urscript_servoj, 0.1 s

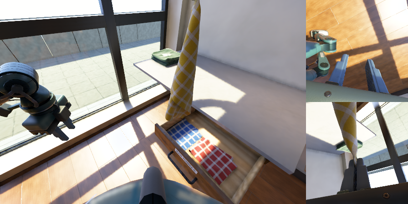R joints 125 31 -76 93 -98 94 -124, 509 -109 1351, 74 7 -67, -10 99 0, 2. L joints 66 73 -58 130 -91 100 144, 347 292 998, 5 0 -100, 100 0 5, 34. Torso joints 403. Base. Head 0 41. Camera 114 0 1339, 75 0 -66, 0 -100 0
servoj([2.1880, 0.5434, -1.3249, 1.6293, -1.7180, 1.6448, -2.1559]) # right
rq_move(249) # right
servoj([1.1568, 1.2779, -1.0061, 2.2657, -1.5931, 1.7457, 2.5214]) # left
rq_move(176) # left
set_torso([0.403])
set_base([0.000, 0.000, 0.0000])
set_head([-0.0008, 0.7218])

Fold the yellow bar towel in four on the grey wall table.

servoj([2.1875, 0.5430, -1.3257, 1.6279, -1.7186, 1.6447, -2.1563]) # right
rq_move(248) # right
servoj([1.1567, 1.2769, -1.0065, 2.2650, -1.5940, 1.7455, 2.5215]) # left
set_base([0.036, 0.031, -0.0536])
set_head([-0.0008, 0.7229])
